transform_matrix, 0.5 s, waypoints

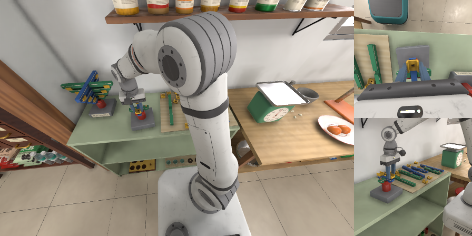R 448 303 140, 1 0 -100, -14 99 0, 29. Base. Camera -1 142 610, 62 -7 -78, -11 -99 0
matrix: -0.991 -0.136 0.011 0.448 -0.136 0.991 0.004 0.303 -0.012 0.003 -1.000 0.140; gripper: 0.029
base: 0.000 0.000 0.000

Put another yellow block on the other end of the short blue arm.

matrix: -0.991 -0.136 0.011 0.449 -0.136 0.991 0.004 0.303 -0.011 0.003 -1.000 0.132; gripper: 0.000
